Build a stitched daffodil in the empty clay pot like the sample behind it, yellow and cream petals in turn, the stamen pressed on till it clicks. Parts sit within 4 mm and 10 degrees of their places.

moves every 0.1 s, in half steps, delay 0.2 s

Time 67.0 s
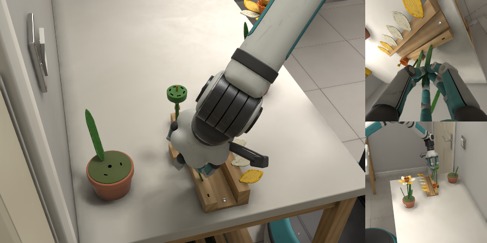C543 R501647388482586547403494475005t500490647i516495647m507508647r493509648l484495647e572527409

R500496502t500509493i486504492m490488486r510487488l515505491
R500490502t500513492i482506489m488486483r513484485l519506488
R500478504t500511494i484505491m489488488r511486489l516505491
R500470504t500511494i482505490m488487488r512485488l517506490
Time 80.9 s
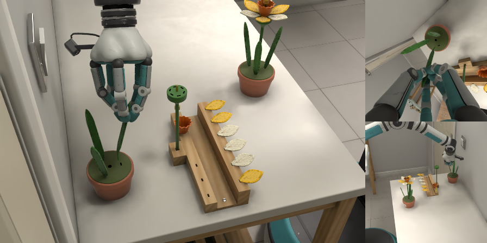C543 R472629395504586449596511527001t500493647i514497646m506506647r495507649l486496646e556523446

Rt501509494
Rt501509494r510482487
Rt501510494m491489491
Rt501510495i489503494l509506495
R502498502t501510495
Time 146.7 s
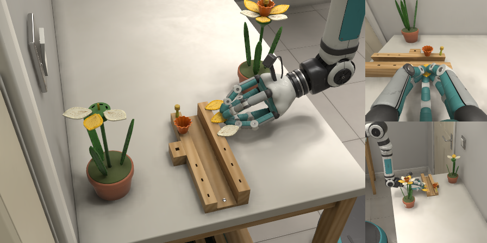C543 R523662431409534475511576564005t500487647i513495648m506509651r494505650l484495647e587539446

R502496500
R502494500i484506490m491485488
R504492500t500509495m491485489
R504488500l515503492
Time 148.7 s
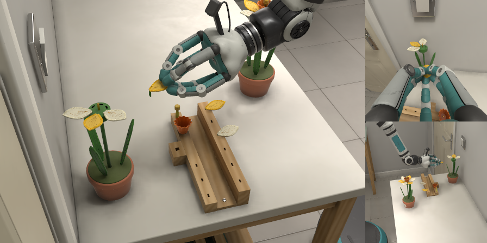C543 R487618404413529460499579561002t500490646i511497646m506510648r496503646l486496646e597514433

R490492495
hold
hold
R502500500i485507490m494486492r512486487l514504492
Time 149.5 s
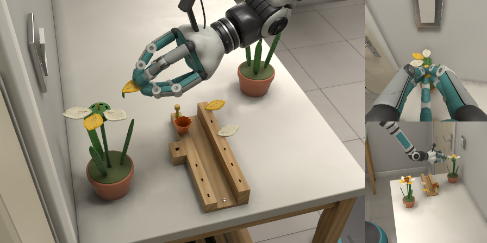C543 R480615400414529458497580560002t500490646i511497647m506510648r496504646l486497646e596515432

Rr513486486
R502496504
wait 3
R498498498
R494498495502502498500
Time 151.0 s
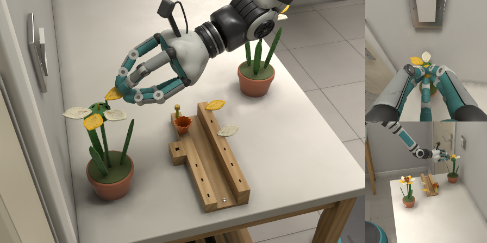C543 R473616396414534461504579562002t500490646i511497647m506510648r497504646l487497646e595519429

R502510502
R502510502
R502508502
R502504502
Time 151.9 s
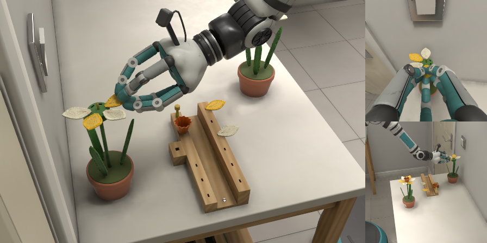C543 R473620396414534462504579562002t500490646i511497647m506510648r497504646l487497646e593521429

hold
hold
hold
R506498499498510500500
R509498495498518502500
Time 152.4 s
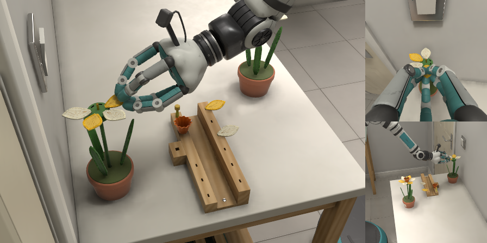C543 R473620396414534462504579562002t500490646i511497647m506510648r497504646l487497646e593521429

R509498489498526504500
R509500487498534502500
R507500485498536502500t501508496
R506498482500536502500
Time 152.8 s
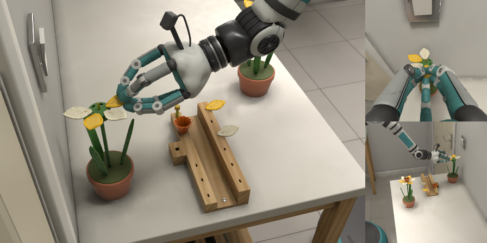C543 R474620395410533472510580559002t500490646i511497647m506510648r497504646l487497646e594520424

R504498482500536500500
R502498482500538500500
R502498482500538500500
R500498482500536500500
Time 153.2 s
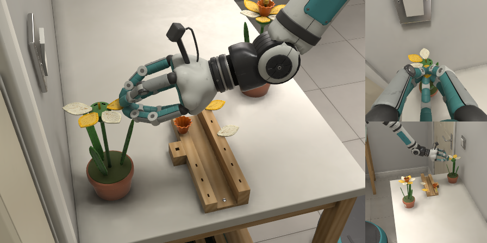C543 R475620391405532500527580553002t500490646i511497647m506510648r497504646l487497646e597523411

R498496484500536500500
R498500484500538500500
R496498484500538500500
R495498485500536500500
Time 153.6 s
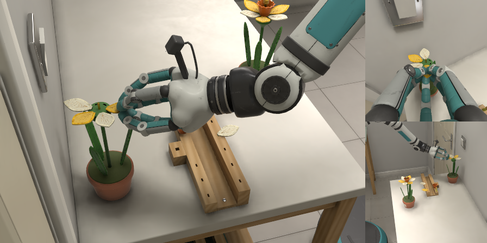C543 R474620388409532525540580544002t500490646i511497647m506510648r497504646l487497646e598530402

R493498487500536500500
R493500485498536500500
R495498489498530500500
R497498494500522502500
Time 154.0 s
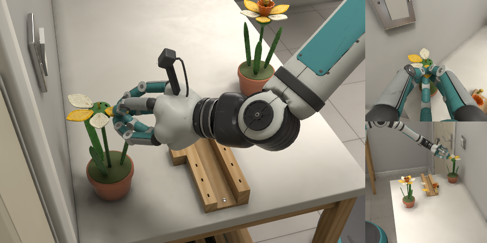C543 R472620384419532549551580531002t500490646i511497647m506510648r497504646l487497646e597546395

R498498500500512502500
R502498502
R502496502500500500500
hold
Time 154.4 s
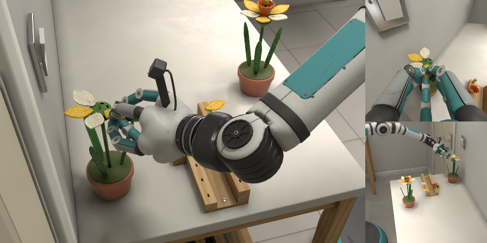C543 R472620383427532560555580523002t500490646i511497647m506510648r497504646l487497646e598557393

Rt501508496i485509490
Rt501508496i485508491m494487492r512486487l513503493
Rt501504498i493504496m497493496r506493494l506502497
Rt500500499i499500500m500499500r500499500l501500500
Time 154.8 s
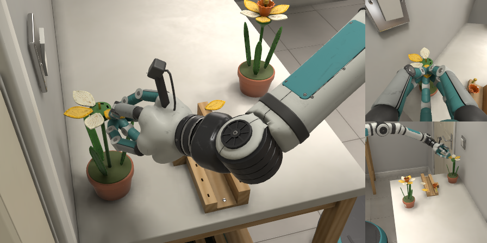C543 R472620383427532560555580524002t500490646i511497647m506510648r497504646l487497646e598558393

Rt500499500i501500500m501500500r500501500l500499500
Rm501500499r500500499l500499499
Rt500499500i501500499m501500499r500500499l500499499
Rt500498499i501500499m501500499r499501499l499499499
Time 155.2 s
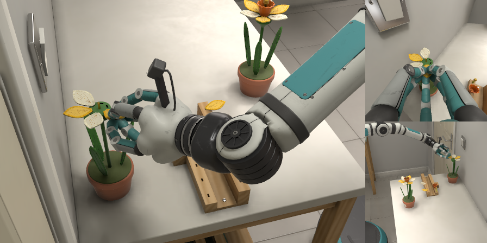C543 R472620383427532560555580524005t500489646i512497647m507512649r495505647l485497647e598558393

Rt500494500i505499500m503503500r497504500l496498500
Rt500490500i509497499m505506499r493510500l492497500
Rt500491501i510496500m506506499r492512501l491496501
Ri506498500l494497501
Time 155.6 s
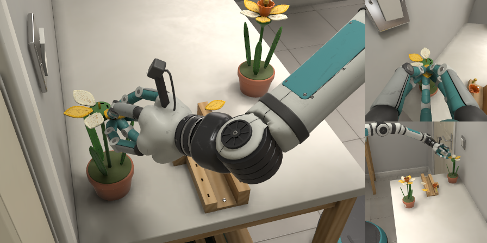C543 R472620383427532560555580524012t500484646i515496647m509514648r494507646l482495646e598558393

Rm502502499l498499500
Rl501500500
hold
Rl502501500
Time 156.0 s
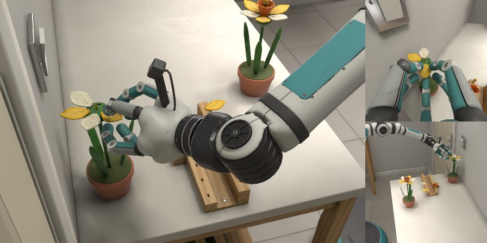C543 R472620383427532560555580524029t500477647i522493646m513518647r487518647l476492646e598558393

Rr500501500
Ri499500500
hold
R508496501
R513494495
R523490486
R534486479
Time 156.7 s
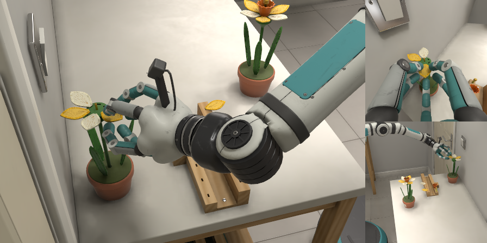C543 R472620383427532560555580523030t500477647i522493646m513519647r487519647l478493646e598557393

R542488482500496500500
R547500496500490498500
R550506507500486498500
R553508515500484498500
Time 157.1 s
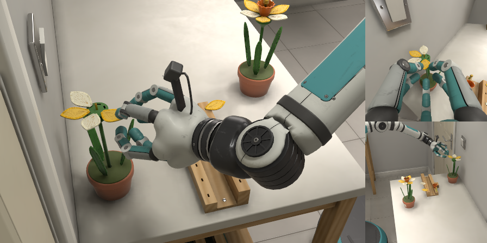C543 R480618378425532558554580525030t500477647i522493646m513519647r487519647l478493646e601544390

R558516526500480498500
R561526536500476496500
R566534548502474496500
R571540557502470496500
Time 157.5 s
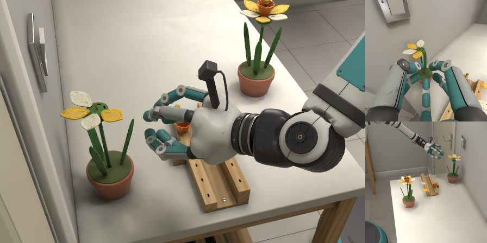C543 R490621381419533549551580532030t500477647i522493646m513519647r487519647l478493646e603531392

R573544561500468496500
R570546563501468494500
R568548565503466494500
R568550565502466496500
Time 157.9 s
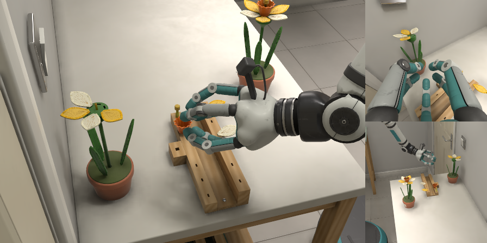C543 R506631393410535527544578545030t500477647i522493646m513519647r487519647l478493646e604518401

R566550565500466496500
R562552564500466496500
R560552564502466496500
R558556566502466496500
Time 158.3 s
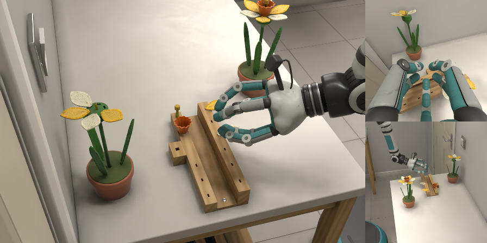C543 R520642406408538505534575556030t500477647i522493646m513519647r487519647l478493646e598520413

R546558561500468496500
R531562553500470496500
R519546536500478498500
R508520517500488500500
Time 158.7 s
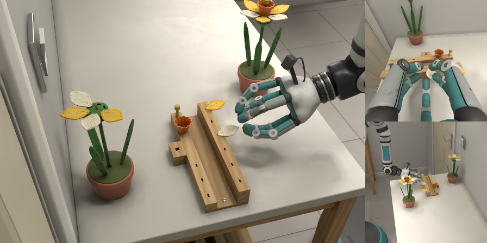C543 R531654418410541485523574563030t500477647i522493646m513519647r487519647l478493646e591526427

hold
hold
hold
hold
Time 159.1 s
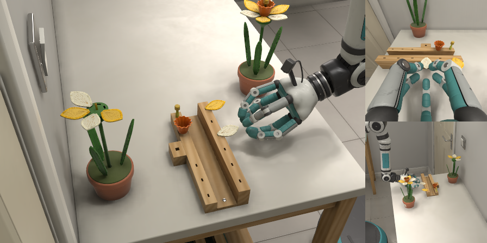C543 R533660422412541476517574566030t500477647i522493646m513519647r487519647l478493646e589532437

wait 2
R498500500
R492502499
R482502496
R476504496t500502500i499500500m499499500r501498500l501500500
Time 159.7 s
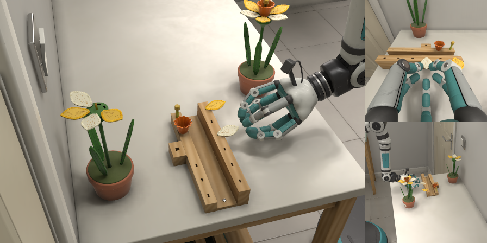C543 R533660422412541476517574566030t500477647i522493646m513519647r487519647l478493646e589532437

R474504496t500505500i496501500m497496500r503496500l504501500
R478502496500502502500t500505500r503496500
R488500497499502506500t500505500i495501500m497496500r503495500l504501500
R498500500497500508500t500505500i495501500m497496500r503495500l504501500
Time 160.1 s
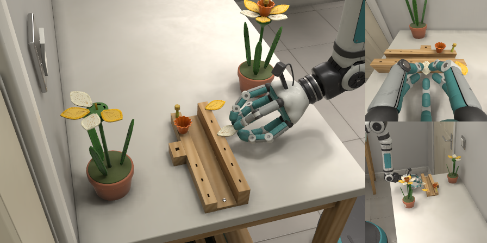C543 R528661421412541476517574566027t500479647i521493646m513517647r488517647l479493646e588534436

R502500502497500508500t500505500i495502500m497496500r503495500l504501500
R502500502497500508500t500505500i495502500m497495500r504495499l504501500
R502498500497500506500t500506500i495502500m497495500r504495499l505501500
R502498502500500504500t500501500i495502500m499499500r504495500l500499500
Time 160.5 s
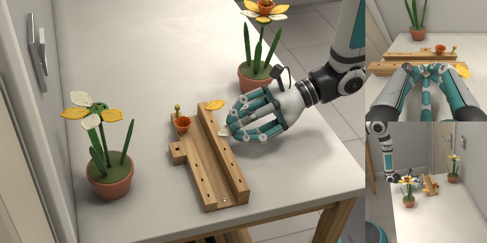C543 R526662420410536476513575564013t500486647i514495647m509512647r492511647l484495647e587538436

Rt500500499i500500499r503496500l500500499
R500500500r504495502
Rt500507497i493502496m495492496r504495497l507502497
Rt500511495i486505493m492487492r507492491l513504494
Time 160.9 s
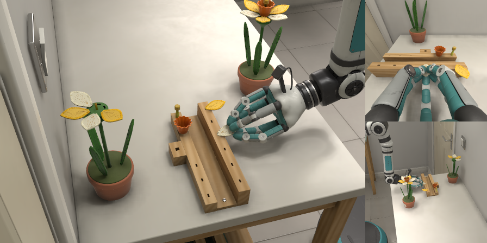C543 R526661420409534476511576564008t500487648i512496648m508512648r495507647l484495647e587539436

Rt500513493i482506490m489484489r509489487l517505491
Rl516503491
Rt500511494r508490491
R502496502i485504491
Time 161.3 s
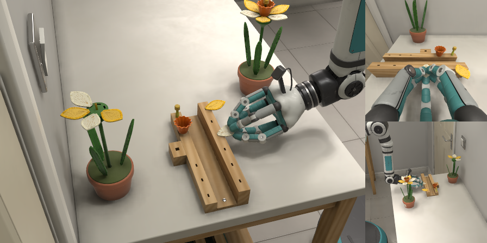C543 R526662420409534476511576564003t500490646i511497646m506511647r496504646l486497646e587539436

R502492502m492485490
R502486502
R504482502
R502478500
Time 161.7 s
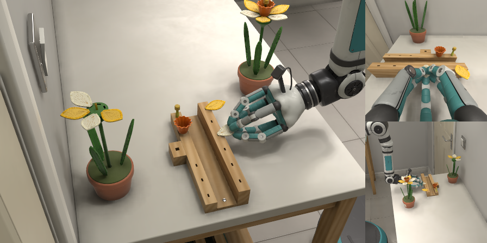C543 R526661420409534476511576564002t500490646i510497646m506511647r496504646l486497646e587537436

R498470500
R484448494500496502500m492484490r508490491l515501492
R465426487500492502500
R448420479500492502500
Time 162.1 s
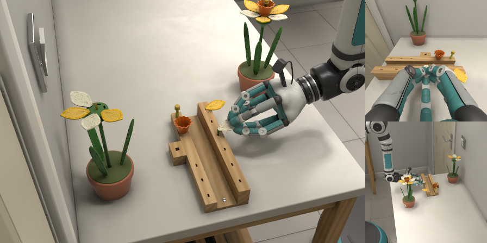C543 R526657420409534476511576564002t500490646i510497646m506511647r496504646l486497646e588534436

R438422476500492502500
R430424473500490502500
R428426471500490504500
R426430471500490504500i485505491l516500492
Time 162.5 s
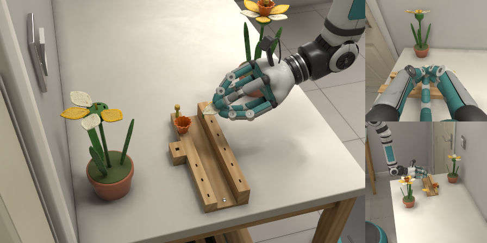C543 R513638415410532470506576565002t500490646i510497646m506510647r496504646l486497646e594518435

R424434471500490502500
R422438471502490502500
R423442469502492502500
R425452469500492502500
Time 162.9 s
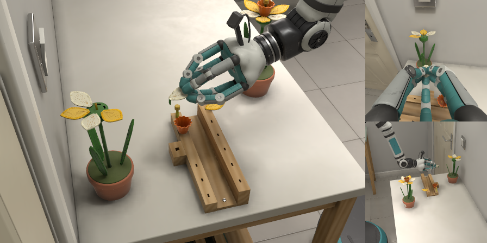C543 R496624408412530463499576565002t500490647i510497646m506510647r496504645l486497646e597513434

R434464472500492502500
R461480484500496502500
hold
hold
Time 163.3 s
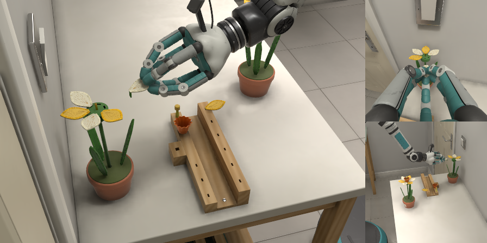C543 R480615401414529458494575565002t500490647i510497646m506510647r496504645l486497646e596515432

hold
Rm493484489
hold
hold
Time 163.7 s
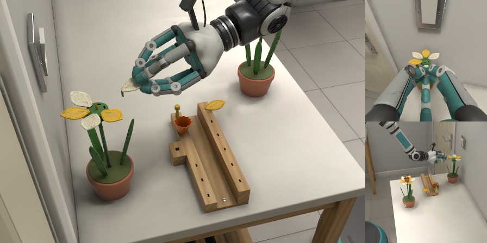C543 R480614401414529458494576565002t500490647i510497646m506510647r496504645l486497646e596515432

R498498498
R492498495500502500500
R485500489498504498500
R481500486498506496500
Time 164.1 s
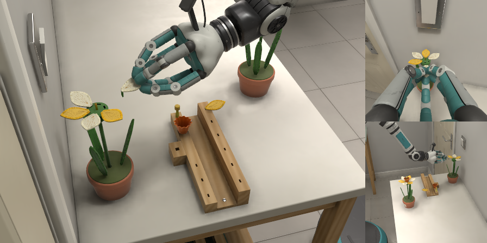C543 R480615400414529458494576565002t500490647i510497646m506510647r496504645l486497646e596516432

R477500484498506496500t499511493m494484490l516500491
R477502484498506498500
R483504488500506498500
R490504495500504498500
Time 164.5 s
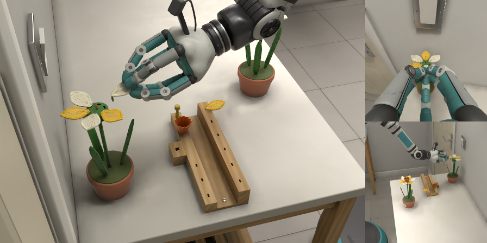C543 R475615397413531461499577564002t500490647i510497646m506510647r496504645l486497646e595518429

R498506500
R502510502
R502510502
R502510500
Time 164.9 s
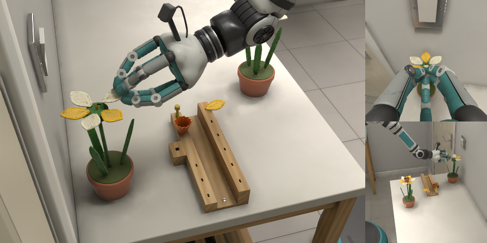C543 R472617396413532464501577564002t500490646i510497646m506510647r496504645l486497646e594520428

R502508500
R502506502
hold
hold
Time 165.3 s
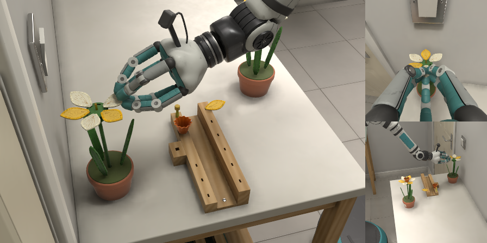C543 R472619396413532464501577564002t500490646i510497646m506510647r496504645l487497646e593522428

hold
hold
hold
hold
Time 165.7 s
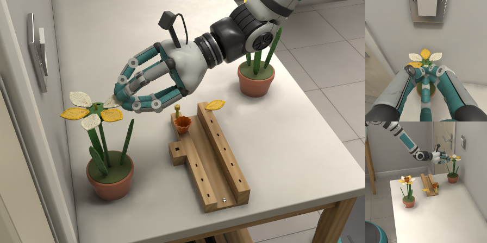C543 R472620396412532463501577564002t500490646i510497646m506510647r496504645l487497646e593522428

R506498497500508502500
R509500493498518504500t499511494m495484491l516499492
R511500489498528504500
R513500487500534504500
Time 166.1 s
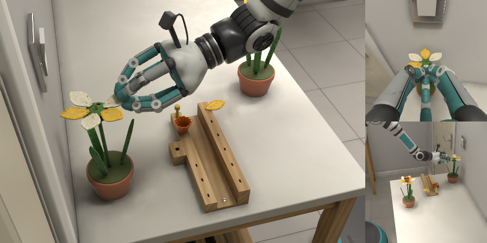C543 R473620395411531467503577564002t500490646i510497646m506510647r496504645l487497646e594522425

R511498485500536502500
R508498483500536502500
R504498482500536502500
R502498482500538500500t499512493l516499491
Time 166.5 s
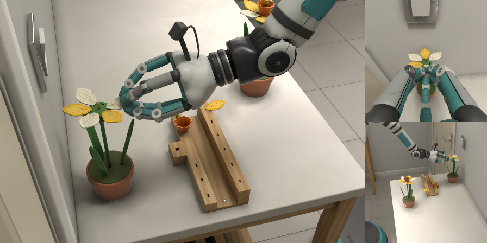C543 R475620393405529490517578561002t500490647i511497647m506510647r496504645l487496646e596522415

R500498482500538500500
R500498482500536500500
R498498484500536500500
R495498485500538500500
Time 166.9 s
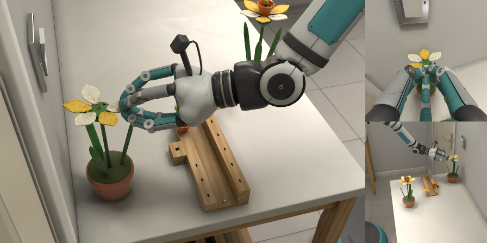C543 R475620389405528516532578554002t500490647i511497647m506510647r496504645l487496646e597527405

R495498485500538500500
R496498484498536500500
R493498485498534502500
R493498487500534500500
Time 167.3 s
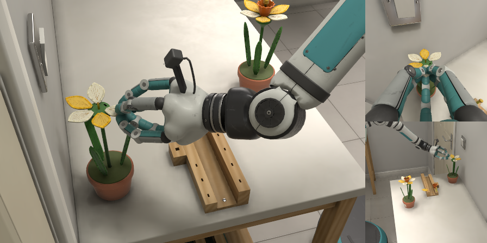C543 R474620386412528538544578545002t500490647i511497647m506510647r496504645l487496646e598536399

R495498489500528500500
R495498493500522500500
R498498498500514500500
Rt499512493m496484491l516499492
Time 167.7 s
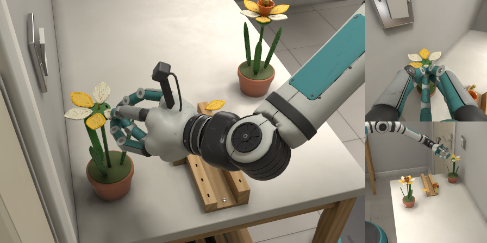C543 R472620383425528560554578532002t500490647i511497647m506510647r496504645l487496646e598559393

R502496502500502502500t499512493
R502496504t499512493r508490491
Rt499512493
Rt499512493
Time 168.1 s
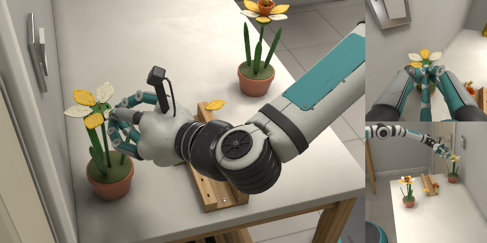C543 R472620383428528563556578529002t500490647i510497647m506510647r496504645l487496646e598565393

Rt499512493i486505491
Rt499512493
R504496504t499512493
Rt499512493
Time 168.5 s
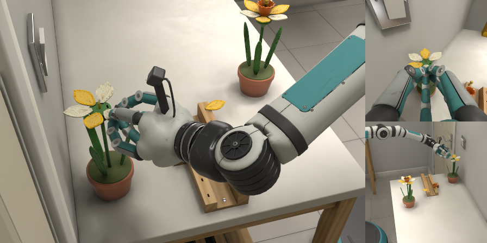C543 R472620383428528563556578529002t500490647i511497647m506510647r496503645l487496646e598565393

Rt499512493
Rt499512493m497484491r509490490
Rt499512493
Rt499510494i487505492m495487492r508490491l514500492
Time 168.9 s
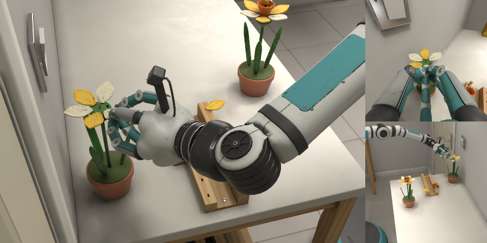C543 R472620383428528563556578529002t500490647i511497647m506510647r496503645l487496646e598564393

Rt500505498i494502497m498493497r503496497l507499497
Rt500499500i500501500m500501500r500500501l500500501
Ri501500500r500501500l499500500
Rm501500499r500501499
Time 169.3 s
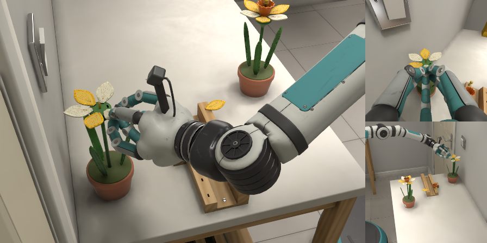C543 R472620383428528563556578529003t500489647i511496647m506510647r496504645l486496647e598564393

Rt500500499i501500499m501500499r500501499l500499499
Rt500498499i502500499m501500499r499501499l499499499
Rt500494499i505499499m503503499r496505500l496498499
Rt500490500i510497500m505505500r493511501l493497500
